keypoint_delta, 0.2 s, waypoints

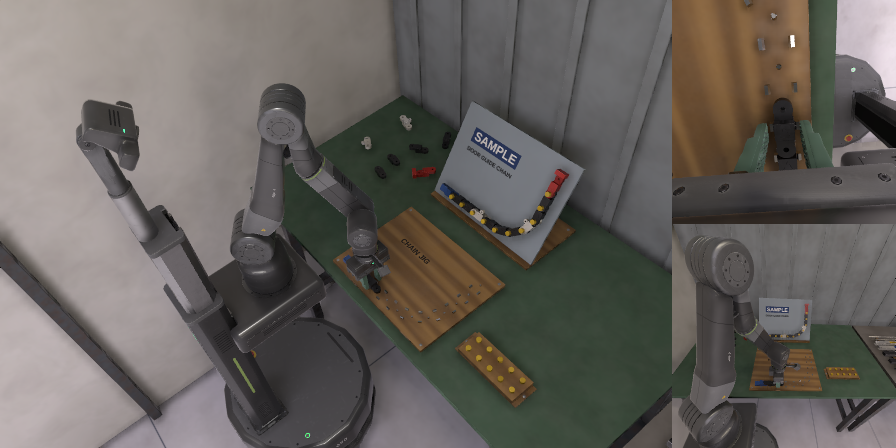R -106 1355 934, 0 100 0, -81 0 -58, 34. Base. Camera 1393, -12 76 64, 99 15 0

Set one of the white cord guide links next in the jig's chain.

R502480507518501514481501487 B500500500
